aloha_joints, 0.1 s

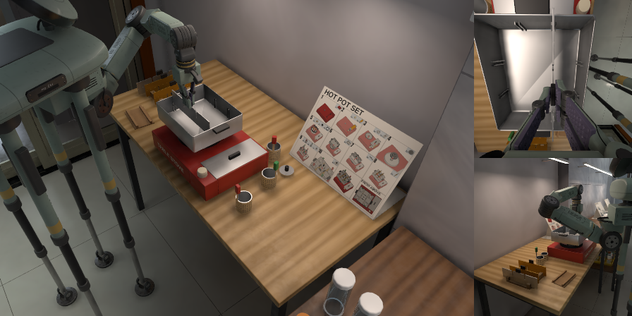R joints -10 116 63 117 54 100 -8, 411 -302 254, 0 0 -100, -95 32 0, 8. Torso joints 608. Base. Camera -475 -1104 1080, 61 41 -68, 56 -83 0
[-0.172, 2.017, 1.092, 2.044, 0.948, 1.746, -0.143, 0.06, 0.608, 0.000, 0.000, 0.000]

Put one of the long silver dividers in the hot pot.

[-0.185, 1.988, 1.117, 2.094, 0.981, 1.705, -0.156, 0.00, 0.608, 0.000, 0.000, 0.000]
